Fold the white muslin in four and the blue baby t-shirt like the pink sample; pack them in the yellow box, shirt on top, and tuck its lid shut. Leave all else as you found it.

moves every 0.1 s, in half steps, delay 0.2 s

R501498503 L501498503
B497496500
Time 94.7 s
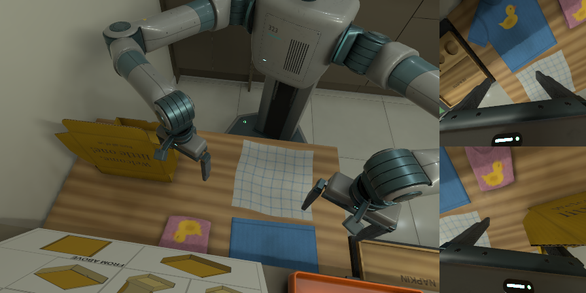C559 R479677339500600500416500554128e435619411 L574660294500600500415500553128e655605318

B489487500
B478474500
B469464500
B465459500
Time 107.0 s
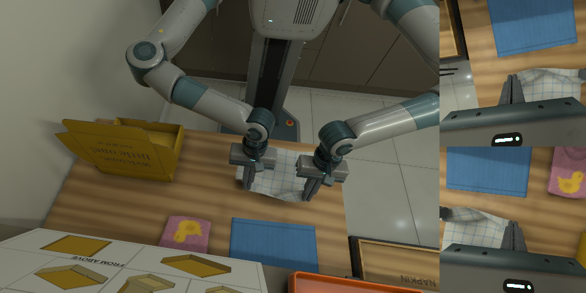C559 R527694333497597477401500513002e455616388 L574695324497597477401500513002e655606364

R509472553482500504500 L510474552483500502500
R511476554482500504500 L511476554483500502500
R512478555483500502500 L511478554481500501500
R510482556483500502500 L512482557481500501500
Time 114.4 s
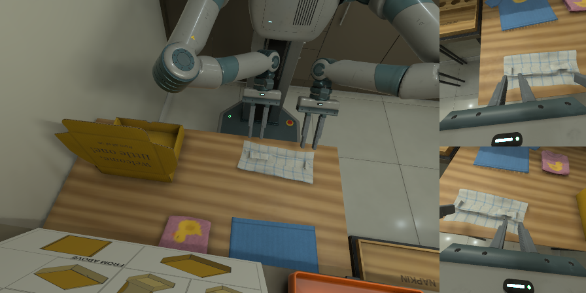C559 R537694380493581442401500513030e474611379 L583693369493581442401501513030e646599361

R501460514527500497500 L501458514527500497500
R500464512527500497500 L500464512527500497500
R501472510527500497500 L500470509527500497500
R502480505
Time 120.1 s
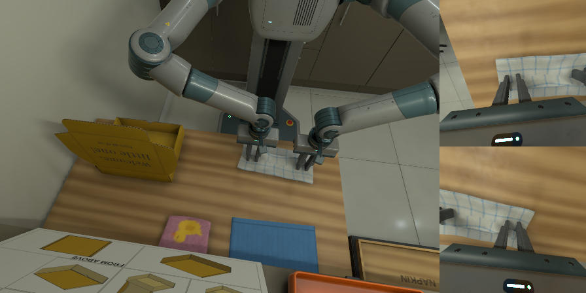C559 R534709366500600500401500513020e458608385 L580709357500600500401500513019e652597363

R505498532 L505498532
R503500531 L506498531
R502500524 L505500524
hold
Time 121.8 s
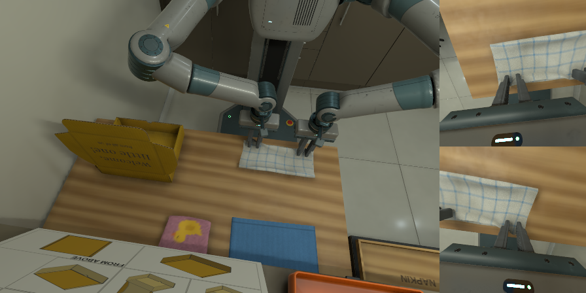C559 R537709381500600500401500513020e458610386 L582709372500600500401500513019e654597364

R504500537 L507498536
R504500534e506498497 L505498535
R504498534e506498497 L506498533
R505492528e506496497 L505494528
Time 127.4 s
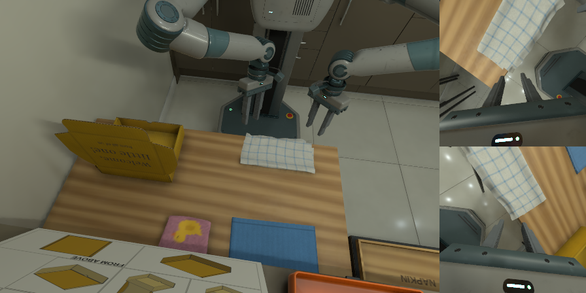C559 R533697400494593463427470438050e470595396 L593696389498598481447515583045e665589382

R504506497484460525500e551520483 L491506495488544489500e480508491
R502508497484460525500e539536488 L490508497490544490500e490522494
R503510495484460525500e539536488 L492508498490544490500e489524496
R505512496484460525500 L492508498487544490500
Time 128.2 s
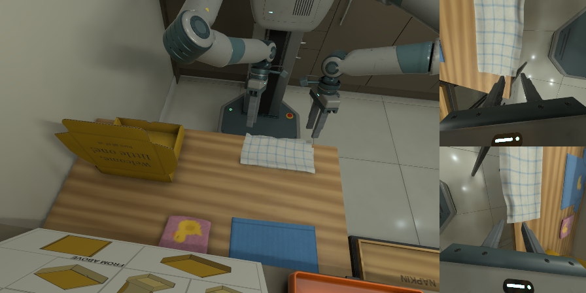C559 R534701398491581443473443423050e487601391 L591699388497595469496531595045e659592380

R500516488 L495518493496516495500
R499520486e490516501 L495524493
R496522482e474524506 L496528491
R496524482e462528506 L495530493
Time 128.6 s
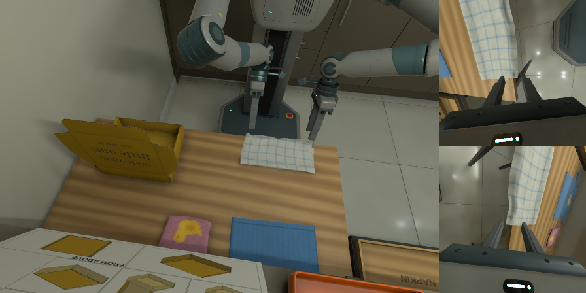C559 R535703396492577437490436424050e492603390 L590701387495594466512534593045e658592379

R496524482e464528507 L497530494
R497518485e466526508 L497524494
R498514487e470524508 L498520495
Re474518506
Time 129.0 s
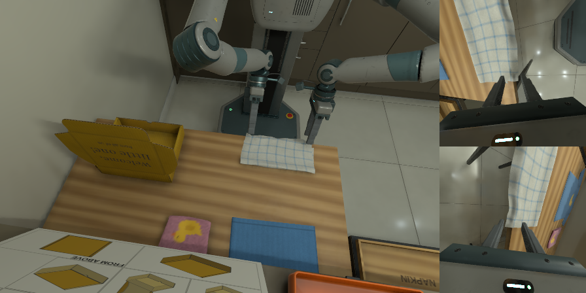C559 R534707393491577436490436424050e487608391 L589707385495594466512534593045e657597379

R499504497
L499500502
hold
hold
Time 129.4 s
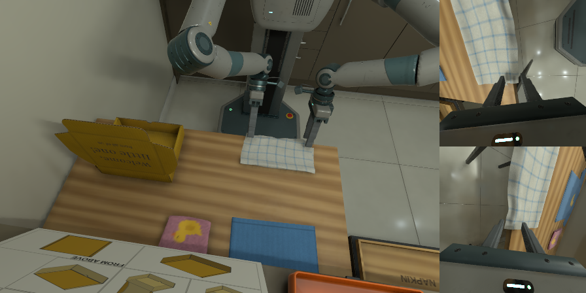C559 R534709391491577436490436424050e484611392 L589709384495594466512534593045e656598378

L499500502487500502500
R500498500500500500495 L500500500474500501500
L499500502463500504500e492572498
R500498500500500500491 L499500502460500505491e495594504
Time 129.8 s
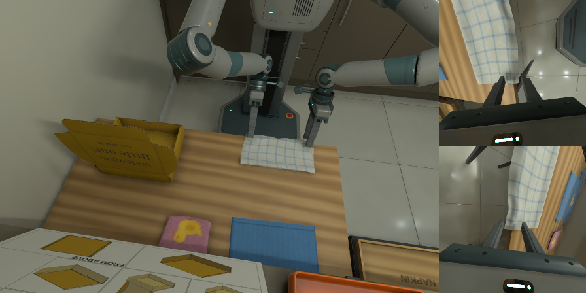C559 R534709391491577436490436424045e484611392 L589709384495592461512539591045e656601378

L499498502459500507500
L499498502460500505500e464570498
L499496502470500504500
hold
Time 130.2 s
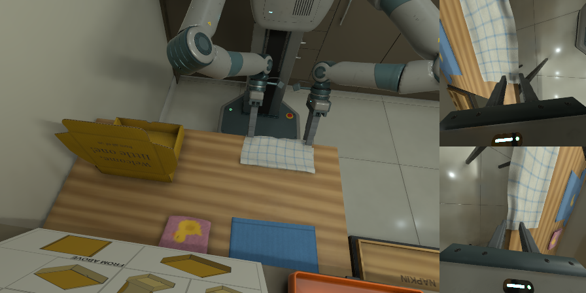C559 R534709391491577436490436424036e484610392 L590709384493583444511556582036e655612379

hold
R499498502498500499488 L499500502498500499488
L501500503500500500500
hold
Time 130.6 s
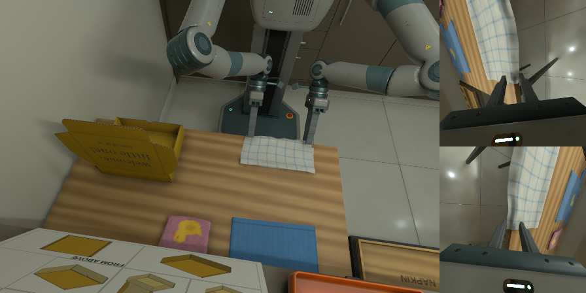C559 R534709391492577436490436424036e484610392 L589709384492577436510564576036e651617378

hold
L499498502
R501498503500500500488 L499498502500500500488
hold
hold
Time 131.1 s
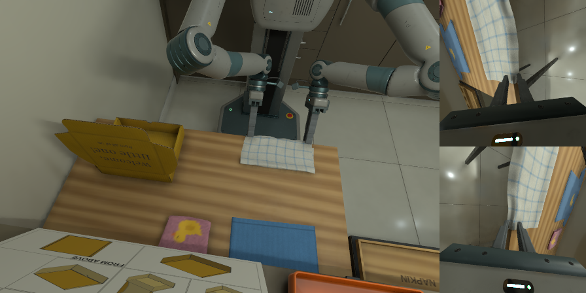C559 R534709391492576436490435424012e484611392 L589709384491577436510564576012e651617378

hold
R499498502500500500488 L499498502500500500488
hold
hold
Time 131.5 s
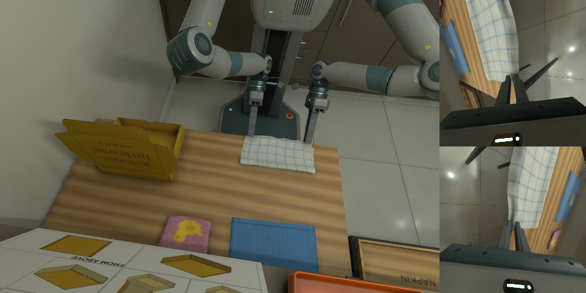C559 R534709391492577436490436424000e484611392 L589709384491577437510564576000e650617378

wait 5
L501498503498500499530e496492495
L502498501498500499540
L502500501498500499540e490492497
L499502502500500500536e488492498
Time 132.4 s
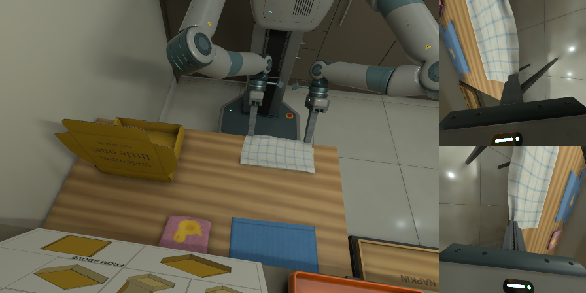C559 R534709391492577436490436424000e484610392 L589709384491577436510564576003e650617378

L499504502e481488496
L499504502e481482494
hold
hold
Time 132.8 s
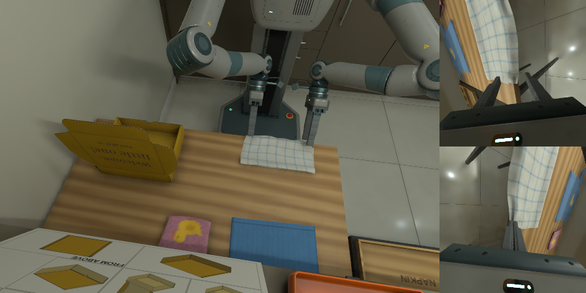C559 R534709391492577436490436424000e484610392 L589710384492576436510564576070e647615377

hold
hold
L494506494
L490512485e507512504
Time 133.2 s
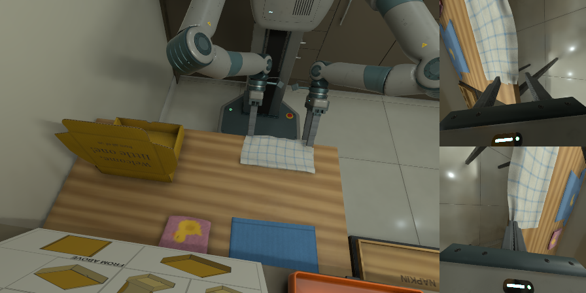C559 R534709391492577436490436424000e484610392 L589710384491577436510564576070e646614377

L489512475e519514506
L492508473e530512508
L496500475e531512510
L498492483499500502496e529508509
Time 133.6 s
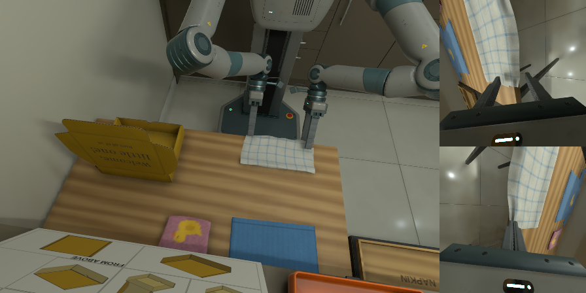C559 R534709391492577436490436424000e484610392 L588712380492577436510564576070e648616377

L499484493e522498506
L500476500500500500490e512490502
L499472506500500500500
L500472512500500500488
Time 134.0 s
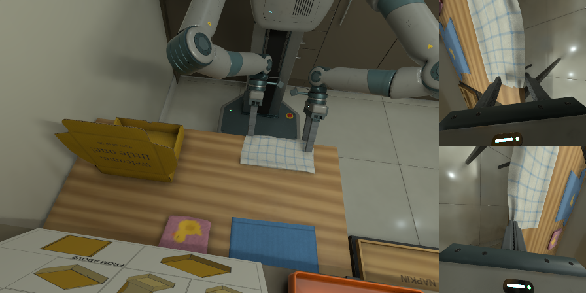C559 R534709391492577436490436424000e484610392 L588711378491576436510564576058e652617378

L501476514
L502480513498500499484
L501492514
L499498513500500500484
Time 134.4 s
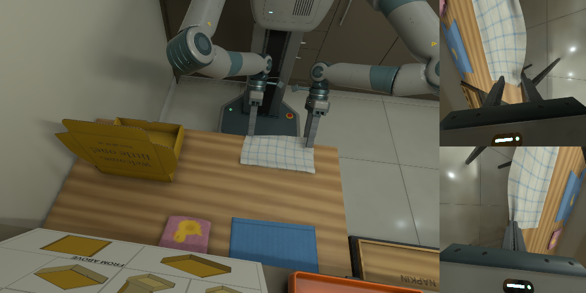C559 R534709391492577436490436424000e484610392 L588707380492577436510564576030e653615378

L500508516
L502512517500500500493
L502514517500500500493
L502512517500500500495
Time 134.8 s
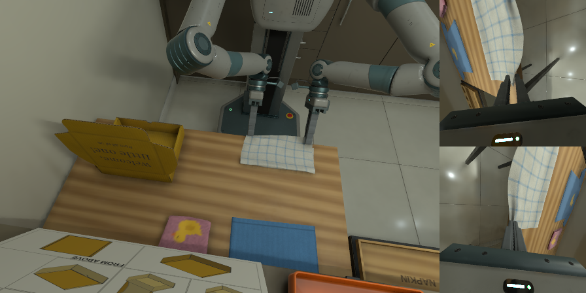C559 R534709391492577436490436424000e484610392 L588707382492577436510564576005e652616378

hold
L501502507
hold
hold
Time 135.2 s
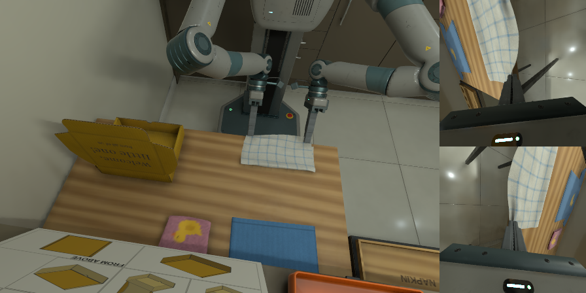C559 R534709391492577436490436424000e484610392 L588709384491576436510565576002e651618378

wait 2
R498486492502500501500e476492505 L501490494
R496474482e457484508 L500478484503500499500
R494458469503500499500e447468512 L500462472505500498500
R491452463503500499500 L497452464
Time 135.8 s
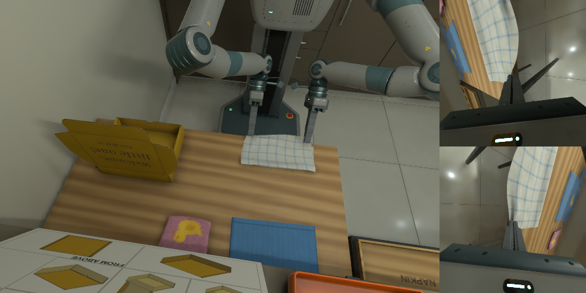C559 R534707390491577437490436424000e481610392 L589708383492577436510564576002e651617378

R491446458503500499500 L498446460505500498500
R492442454504498500500 L498444455
R491440451504500500500 L497442452504500500500
R491438447504500500500 L496440450504500500500
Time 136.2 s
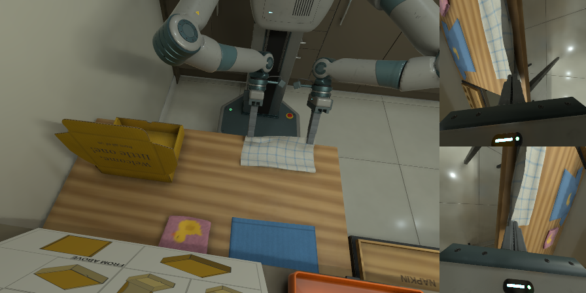C559 R533701384492578438490437423000e476604394 L588701377492578438510562578002e654608378

R490436444505500498500 L496438445504500500500
R489436441 L495436440504500500500
R490436440504500497500 L494436437504500500500
R489442439503500499500 L494440437504500500500
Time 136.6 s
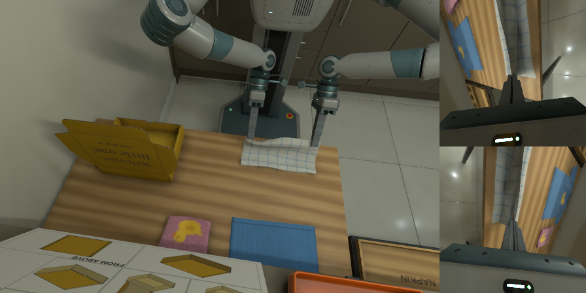C559 R531690374492580441490440421000e469587397 L588690367492580441510560579002e659592380

R490452440504500500500 L493450439504500500500
R491464442504500500500 L494464441
R492480445 L495480444503500499500
R492494445 L494494446
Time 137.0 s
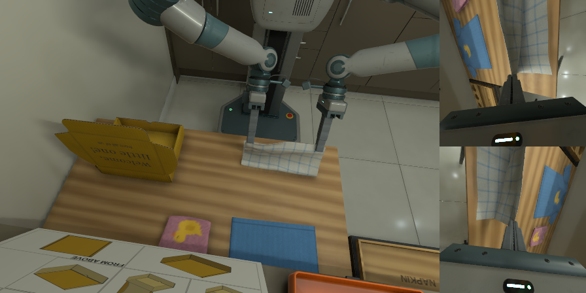C559 R529682364492582443490442419000e466577401 L587682357492582443510558581002e663582382

R491504447 L493504448
R492510449 L493510450
R493514459 L496514459
R495516472 L498516471
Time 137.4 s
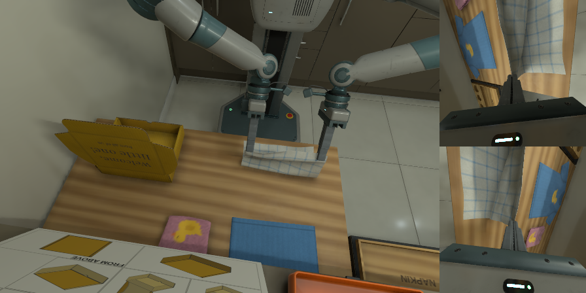C559 R528682355492582443490443419000e465577401 L585682348493582443511557581002e662581382

R499520490496500500500 L499520490497500501500
R501526507 L501526507496500500500
R502532524493500501500 L501532526493500501500
R503536539493500501500 L503536539493500501500
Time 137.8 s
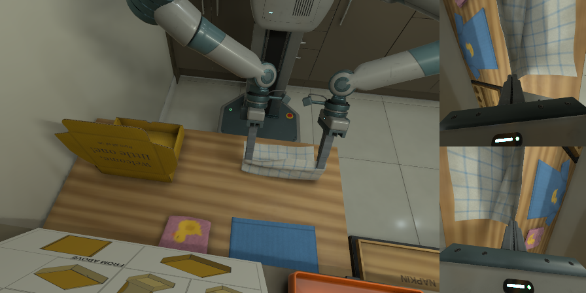C559 R528685352492581442490442419000e465580400 L585685344492582443510558581002e661584382

R506542551492500502500 L507542550493500501500
R508542555490500501500 L508542555493500501500
R509542558 L507542557491500500500
R506538554493500501500 L505538556493500501500
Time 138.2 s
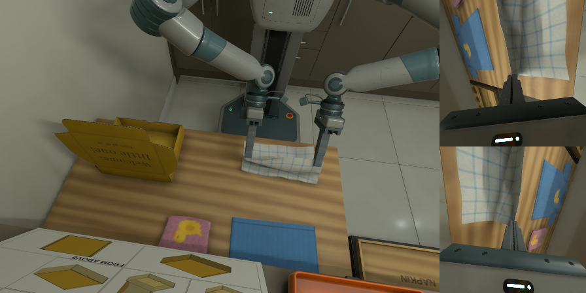C559 R529692358492579439490438422000e467587398 L586692351492579439510561578002e661592380

R506534551493500501500 L506534551493500501500
R505532549 L507532550
R506530547496500500500 L507530548496500500500
R506528547497500501500 L507528548496500500500
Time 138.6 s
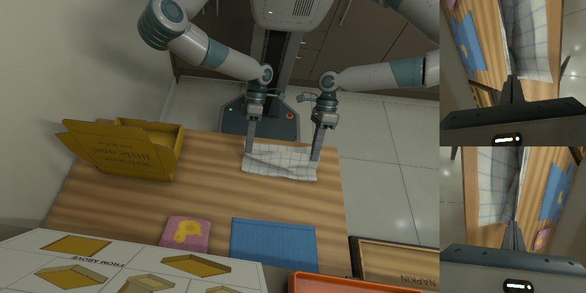C559 R530698367492576436490435424000e469596396 L587698359492577436510564576002e660601379

R505528549497500501500 L506526547
R506526547496500503500 L506526547496500500500
R505524544495500502500 L505524544
R505522540 L504522541496500500500e483536497
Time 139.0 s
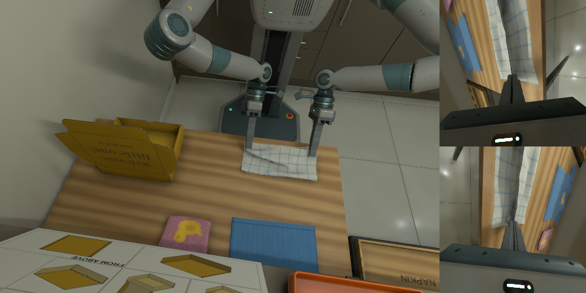C559 R531702373492575435490434425000e471601395 L588702366492575435510566575002e659606379

R504518534496500500500 L501518535e454502488
R501512526 L503514527496500500500e428472480
R501508519 Le433458481
L502502508
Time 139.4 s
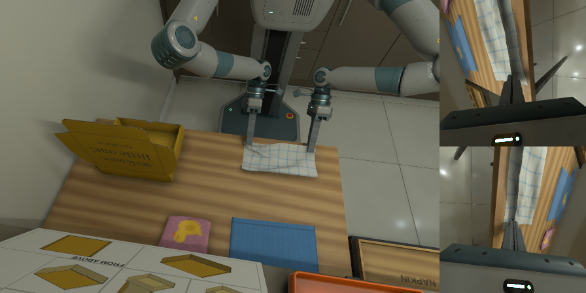C559 R532706380492574433491432427000e474609395 L589707373491574433510568573002e652610378

hold
hold
hold
hold
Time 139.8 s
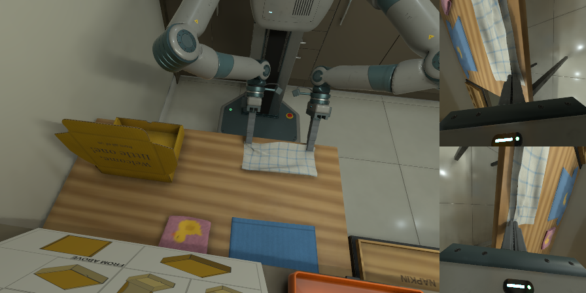C559 R532707381492573433491432427000e475610394 L589707374491573433510568573002e647607376

hold
R499496502500502500510 L499496502500500500510
R499496502499502502512 Le514508503
R499494502 L501494503e525512505
R501492503 L503494504e533518507
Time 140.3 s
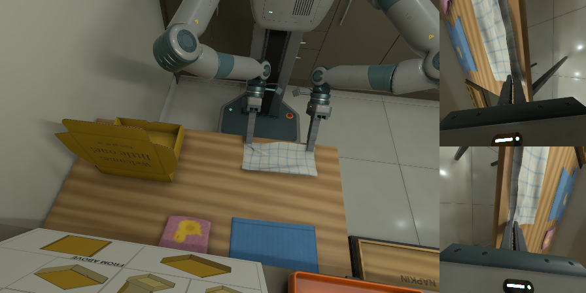C559 R531706381491573433490432427012e475610394 L589707373491573432510568573012e647607376

R501486510 L503488511e528516507
R503480520500500500504 L501480519499500502504e519514506
R502474529 L502474529e516510504
R504468534501500498500 L503468536502500501500e507502504
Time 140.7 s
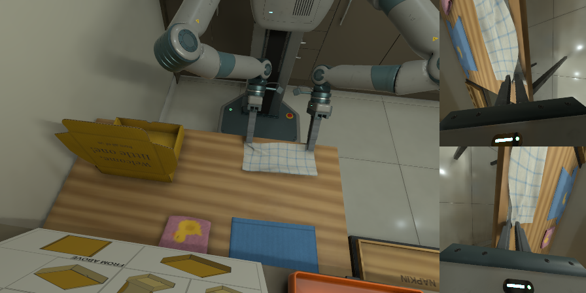C559 R532705382491573432491432427016e476610394 L589705375491573433510568573016e651610377

R504462534510500499500 L504464534510500499500e525486505
R504456530520500497504 L504458530520500497504e542470510
R502456524529500498500 L502456524527500497500e549450511
R503460520530504496500 L503456520531498497508
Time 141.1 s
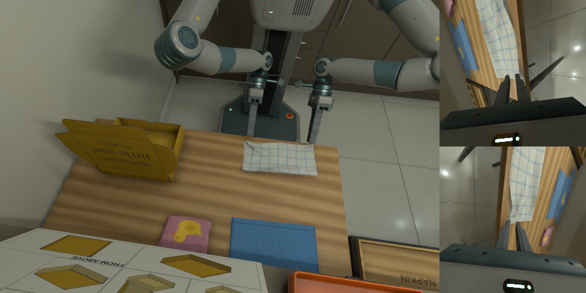C559 R532699387491576436490435424020e475605394 L590700380492576436510564576020e655609378

R504470514525514491500 L502462513527488501500
R504482505519526487503 L501468503522474506508
R508490498514536487500 L504474493516464509500
R511494492512540486500 L507476483515460511507
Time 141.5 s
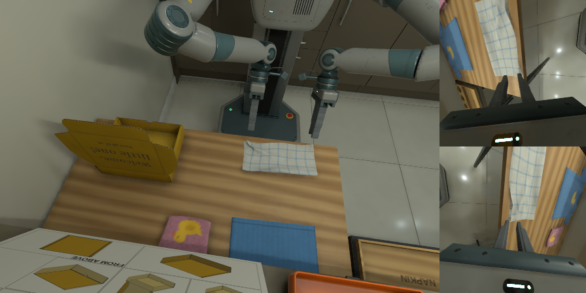C559 R533694389491585448483447417023e471596396 L590694382495585448505552585036e660599379

R515496490511542488500 L513476477513458510500
R519496487510540487503 L516476472513458510508
R521496482510540487500 L517478466513458510500
R523496479510540487500 L519480462512460511508
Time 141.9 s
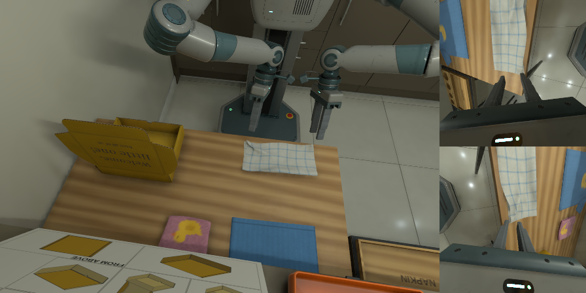C559 R535693387486589457461455420026e471597395 L592690378501589455482545588051e663596381

R526496478510542487500 L520480456512460511500
R529496477510542487503 L523480455512460511507
R533496475511542485500 L523480451513458510500
R532496472511540485500 L524482449513458510508
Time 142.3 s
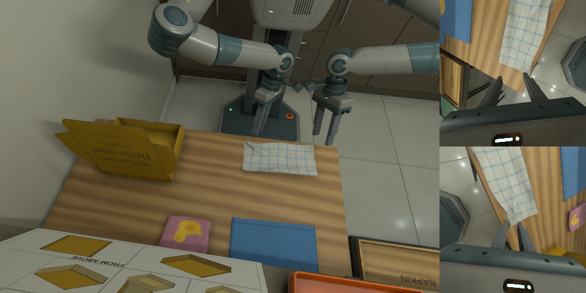C559 R539693384484592465440463429029e473598395 L595687372505592462460537584066e669593383

R532496472508540486500 L526484446513458510500
R532496472508540486503 L527484444513460510508
R535498471510542487500 L526484446512460511500
R535498471510542487500 L528484447512460511507
